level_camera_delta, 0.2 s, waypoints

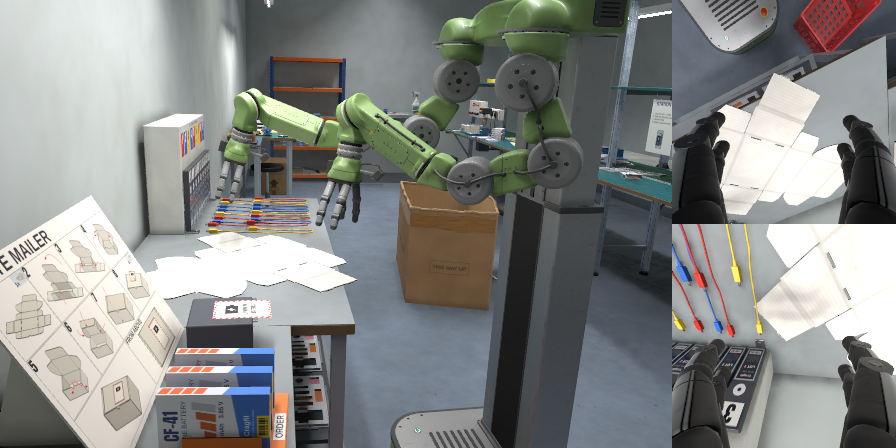R -309 320 1573, -30 95 7, 11 11 -99, 126, tips 18 -74 147, 18 74 147, -18 74 147, -18 -74 147. L 13 328 1277, -14 99 -8, -36 -12 -92, 126, tips 18 74 147, 18 -74 147, -18 -74 147, -18 74 147. Base. Camera 478, 1 26 97, 100 -3 0

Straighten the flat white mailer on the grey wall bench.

R472498492502500503500i500500500m500500500 L497499493503475503500 B500500500
